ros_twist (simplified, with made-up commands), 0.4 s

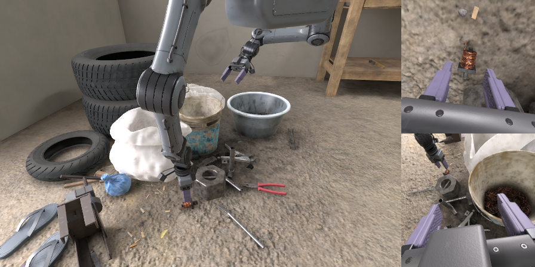R 354 -90 431, -18 77 -61, 98 17 -9, 94. L 70 331 85, -1 -1 -100, 96 -26 0, 52. Base. Camera -543 572 777, 76 -40 -52, -49 -87 -4

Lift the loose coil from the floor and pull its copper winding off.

right_twist: {linear: {x: 0.000, y: 0.000, z: -0.020}, angular: {x: 0.00, y: 0.00, z: 0.00}}
right_gripper: {position: 0.094}
left_twist: {linear: {x: 0.000, y: 0.000, z: -0.019}, angular: {x: 0.00, y: 0.00, z: 0.00}}
left_gripper: {position: 0.052}
cmd_vel: {linear: {x: 0.000, y: 0.000}, angular: {z: 0.000}}
